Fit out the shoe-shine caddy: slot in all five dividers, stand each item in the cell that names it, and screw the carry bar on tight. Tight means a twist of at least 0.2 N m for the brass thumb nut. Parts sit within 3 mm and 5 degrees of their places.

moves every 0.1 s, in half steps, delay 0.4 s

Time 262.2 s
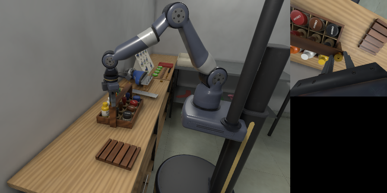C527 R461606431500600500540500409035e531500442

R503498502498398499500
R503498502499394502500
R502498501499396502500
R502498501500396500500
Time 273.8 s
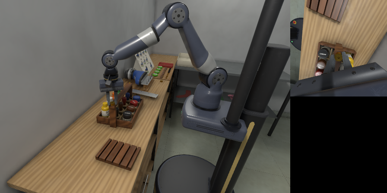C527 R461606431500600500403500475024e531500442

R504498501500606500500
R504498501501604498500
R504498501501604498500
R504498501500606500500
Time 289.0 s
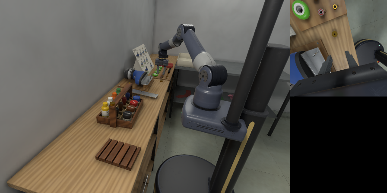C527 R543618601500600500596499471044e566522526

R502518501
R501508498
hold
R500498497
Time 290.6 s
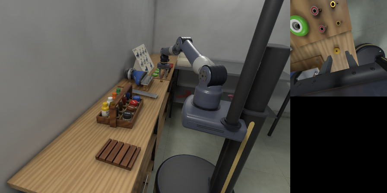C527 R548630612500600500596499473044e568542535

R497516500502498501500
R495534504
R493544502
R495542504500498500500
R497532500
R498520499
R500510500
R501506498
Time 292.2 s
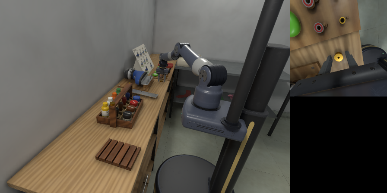C527 R547642613500600500597500475044e567552537

R500496497500500500460
R501496498500500500466
R500498500
hold
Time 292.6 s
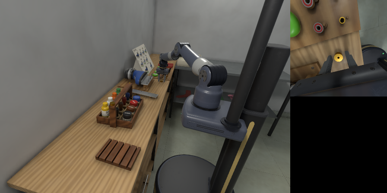C527 R547642613500600500597500475038e567551537

R500498497
hold
hold
hold
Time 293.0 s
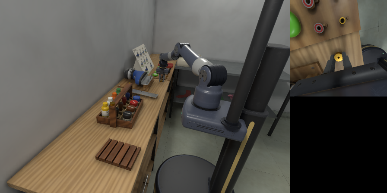C527 R547642614500600500597500475024e567552538

R501472498
R501444496
R492420484500492500500
R482412470500482500500
R474426454500472500500
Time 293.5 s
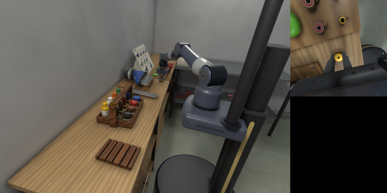C527 R547641613500600500597500475024e567552537

R466450441500464500500
R463470438500462500500
R463478438500462500500
R463484438500462500500
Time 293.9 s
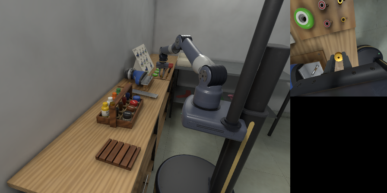C527 R544625609500600500599500484024e567539534

R463484438500462500500
R465482440498462499500
R463482438498462499500
R462484440500462500500
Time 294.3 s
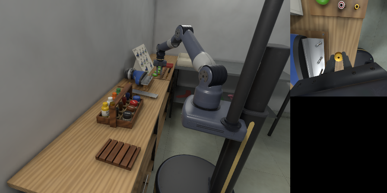C527 R536619596500600501599500512024e563524526

R465484440499462502500
R465484440499462502500
R463484438500462500500
R465484440500462500500
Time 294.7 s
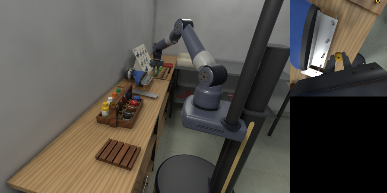C527 R528616584500600501592499540024e559515518

R465484440500462500500
R465484440498462499500
R462484440498462499500
R464484441499462502500
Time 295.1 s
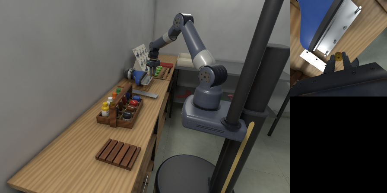C527 R519613571500600501576500565024e556508510

R465484440499462502500
R465484440500462500500
R465484440500462500500
R464484441500462500500
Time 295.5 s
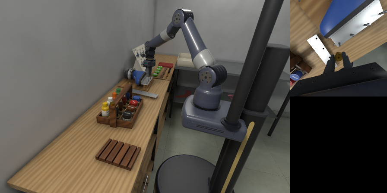C527 R511610558500600500555499584024e553503503

R464484441500462500500
R465484440500464500500
R465484440499462502500
R465484440497462500500
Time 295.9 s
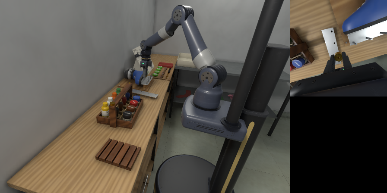C527 R503606545500600501528499596024e551499495

R464484441498462499500
R462484440500462500500
R464484441500462500500
R465484440500462500500
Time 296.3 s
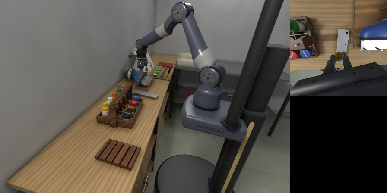C527 R495603532500600501500499600024e548496488

R465484440499462502500
R467486444499464502500
R471488452500468500500
R479490465500478500500
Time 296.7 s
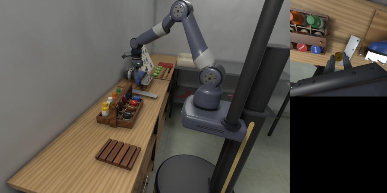C527 R487600519500600501472500596024e546494481

R488492479500486500500
R494496488500492500500
R496498495499496502500
hold
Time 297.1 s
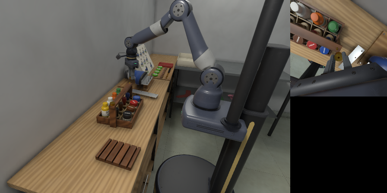C527 R480598508500600501449499586024e544494475

R503498500500500500500
hold
hold
hold
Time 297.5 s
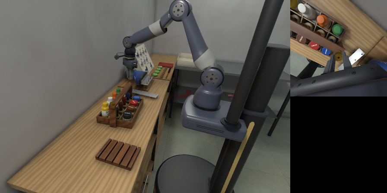C527 R478597505500600500444500583024e543494474

hold
R503498502
hold
R503500502
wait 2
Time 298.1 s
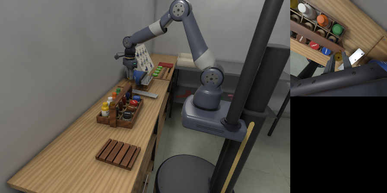C527 R478597505500600501444500583024e543494474

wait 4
R500500500
R499504502
R500508503
R500510503
R500510503
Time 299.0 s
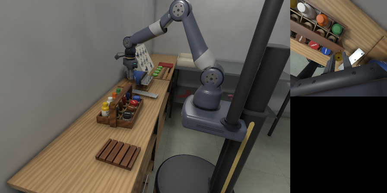C527 R478597506500600501444500583024e543494474

R498508503
R499508502
R502510501
R503510500
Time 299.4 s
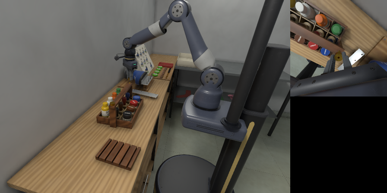C527 R478599506500600500444500583024e542495475

R503510500
R503510500
R502510501
R502508501
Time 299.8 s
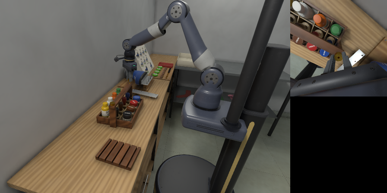C527 R477601506500600501444500583024e541496475

R500510500
R501510498
R501508498
hold
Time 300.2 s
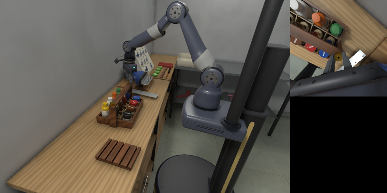C527 R478604507500600501444500583024e540496476

hold
R500498500
hold
hold
hold
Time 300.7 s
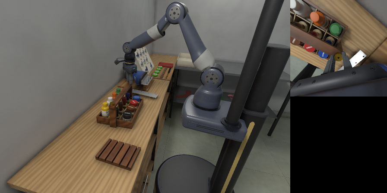C527 R478605507500600501444500583024e539497476

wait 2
R501500498500544500500
R501500498500586500500
R501500498500604500500
R501500498500606500500
R500500500500606500500
R500500500500604500500
R500500500502604501500
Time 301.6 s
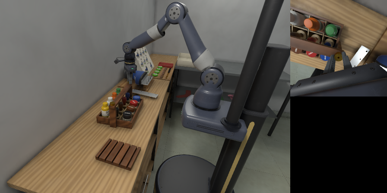C527 R478605507500600500472500596024e539497476

R501500498502604501500
R501500498500604500500
R501500498500604500500
R501500498502604501500
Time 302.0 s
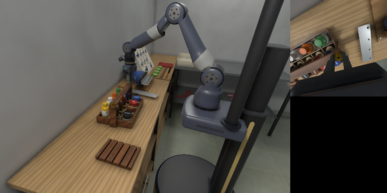C527 R478605507500600500548500588024e539497476

R501500498501604498500
R501500498501604498500
R501500498500604500500
R500500500500604500500
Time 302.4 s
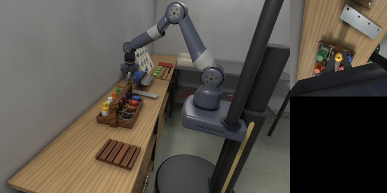C527 R478605507500600500596500528024e539497476

R500500500501604498500
R500500500501606498500
R500500497500604500500
R500500497502604501500
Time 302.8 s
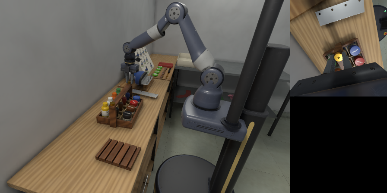C527 R478605507500600500588500453024e539497476

R500500500502596501500
R500500500500560500500
R500500500500522500500
hold
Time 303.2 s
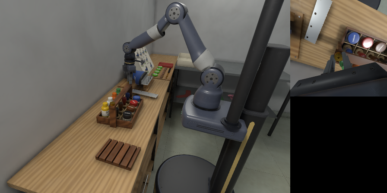C527 R478605507500600500529500404024e539497476

hold
R500498500500500500500
hold
hold
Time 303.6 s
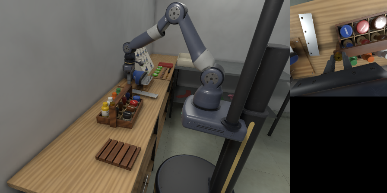C527 R478605507500600500483500401024e539497476

hold
R500498500500500500511
hold
R500498500500498500500
R503500500
R503500500500496500500
R503500500500466500500
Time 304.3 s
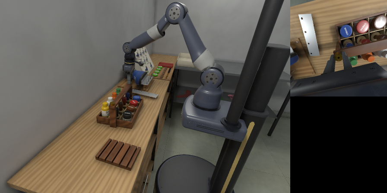C527 R478605507500600500483500402024e539497476

R503498500500424500500
R501498498500400500500
R500498500500396500500
R502500501499396502500
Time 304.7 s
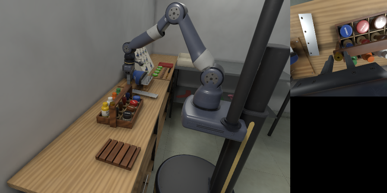C527 R477606507500600500484500401035e539497476

R502500501499396502500
R503498500500396500500
R503498500500394500500
R503498500498396499500
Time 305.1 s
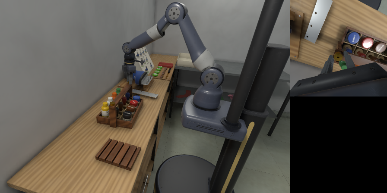C527 R477606506500600500548500412035e539497476

R502498501498396499500
R500500500500396500500
R503500500499396502500
R503498500499396502500
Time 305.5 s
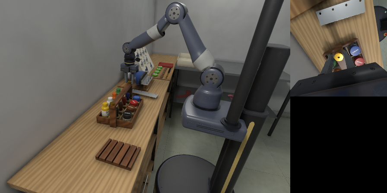C527 R477606506500600500596500472035e539497476

R502498501500396500500
R503498500500396500500
R503500500498394499500
R502498501500394500500
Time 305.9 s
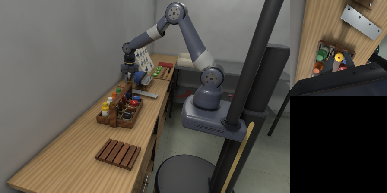C527 R477606506500600500588500548035e539497476

R500498500500396500500
R501498498500396500500
R503500500500396500500
R503500500500396500500
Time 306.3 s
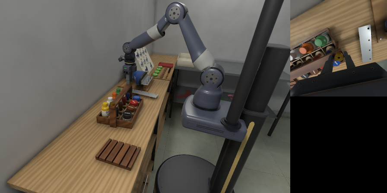C527 R477606507500600500528500596035e539497476

R502498501498394499500
R502498501498394499500
R503498500499394502500
R503498500499396502500
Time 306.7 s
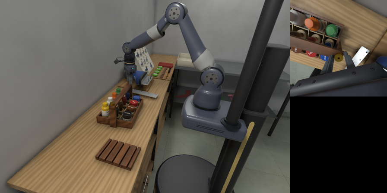C527 R477606506500600500452500588035e539497476

R503498500500396500500
R500500500500396500500
R500500500499398502500
R503498500500430500500
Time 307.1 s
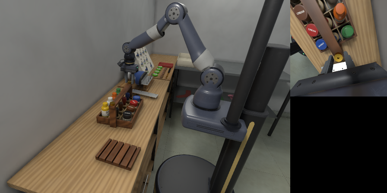C527 R477606507500600500404500528035e539497476

R503498500500472500500
hold
R502500501500500500465
hold
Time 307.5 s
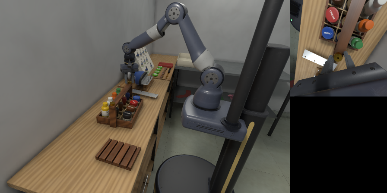C527 R477606507500600500412500453035e539497476

hold
hold
R501498498499504502500
R501498498499536502500
